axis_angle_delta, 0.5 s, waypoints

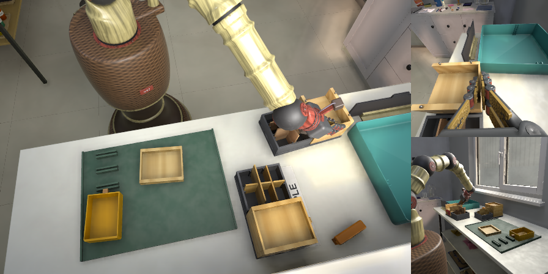R 797 406 106, 19 74 -64, 96 -27 -2, 5. Camera 939 -174 853, -40 25 -88, 55 84 -1

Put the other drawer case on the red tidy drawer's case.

position: 0.0 0.0 -0.4; rotation: -0.79 0.46 -0.41 0.3; gripper: 0.0
